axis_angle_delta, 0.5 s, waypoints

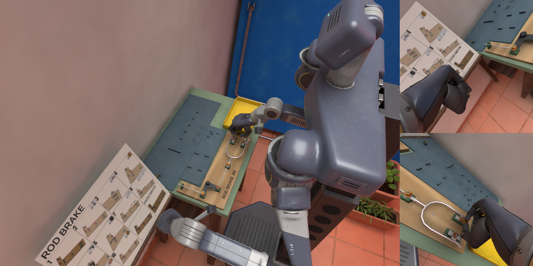R 293 -164 48, 3 0 -100, 100 1 3, 0, tips 18 35 106, 19 56 108, 6 45 63, -10 42 56, -22 42 51. L 361 338 66, -1 0 -100, -90 43 0, 0, tips 21 -44 80, 18 -47 124, 6 -44 74, -10 -40 66, -22 -39 60. Base. Camera 138 635 1005, 26 -59 -76, -92 -39 0

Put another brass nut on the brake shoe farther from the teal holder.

right position: -2.8 -0.4 -0.8; rotation: -0.01 -0.01 1.00 8.5; gripper: 0.0; thumb: 0.0 0.4 -0.2; index: 0.0 -0.4 -0.2; middle: 0.0 0.0 0.0; ring: -0.1 0.2 -0.1; little: 0.0 0.0 0.0
left position: 0.0 0.0 0.0; rotation: 0.71 0.66 0.24 0.1; thumb: 0.0 0.0 0.0; index: 0.0 -0.1 0.0; middle: 0.0 0.0 0.0; ring: 0.0 0.0 0.0; little: 0.0 0.0 0.0
base: 0.0 0.0 0.0
